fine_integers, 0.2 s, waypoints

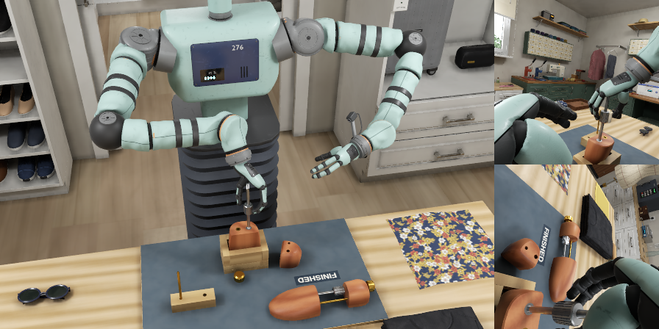R 418 -1 205, 23 -30 -92, 64 76 -9, 33, tips 12 17 104, 19 63 105, 6 62 106. L 328 203 233, -21 -85 -48, -89 37 -28, 81, tips 13 10 103, 18 -89 104, 3 -89 105. Base. Camera 1423 -168 1153, -77 13 -62, 17 98 -1
41805,-126,20498,9392,26349,-3020,3305,1247,1677,10416,1944,6258,10525,581,6226,10555,32809,20259,23252,10842,-19578,9729,8060,1269,1028,10332,1783,-8900,10427,342,-8949,10526,0,0,0

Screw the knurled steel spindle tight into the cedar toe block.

41870,-260,20460,3165,27463,-2000,3319,1227,1658,10415,1928,6337,10520,581,6268,10552,32814,20260,23242,10841,-19575,9726,8060,1267,1024,10334,1784,-8896,10429,342,-8945,10527,7,15,-1
